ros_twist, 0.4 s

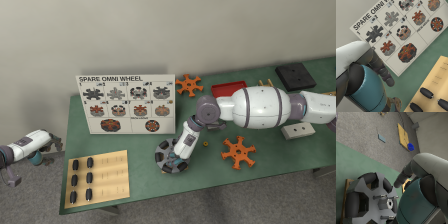R 666 43 875, 30 34 -89, -73 69 1, 60, tips 21 4 152, 21 113 154, 9 55 80. L 781 469 988, 1 -1 -100, -77 64 -1, 14, tips 22 -34 153, 23 -82 155, 9 -54 93. Base. Camera 396 148 1687, 48 -16 -86, -36 -93 -3

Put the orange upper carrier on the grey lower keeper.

right_twist: {linear: {x: -0.067, y: -0.215, z: 0.088}, angular: {x: -0.18, y: 0.35, z: -0.35}}
right_gripper: {position: 0.058}
right_thumb: {thumb_x: -0.001, thumb_y: 0.005, thumb_z: 0.003}
right_index: {index_x: 0.000, index_y: -0.007, index_z: 0.003}
right_middle: {middle_x: 0.000, middle_y: -0.001, middle_z: 0.023}
left_twist: {linear: {x: 0.000, y: 0.000, z: 0.000}, angular: {x: 0.00, y: 0.00, z: 0.00}}
left_gripper: {position: 0.014}
left_thumb: {thumb_x: 0.000, thumb_y: 0.000, thumb_z: 0.000}
left_index: {index_x: 0.000, index_y: 0.000, index_z: 0.000}
left_middle: {middle_x: 0.000, middle_y: 0.000, middle_z: 0.000}
cmd_vel: {linear: {x: 0.000, y: 0.000}, angular: {z: 0.000}}
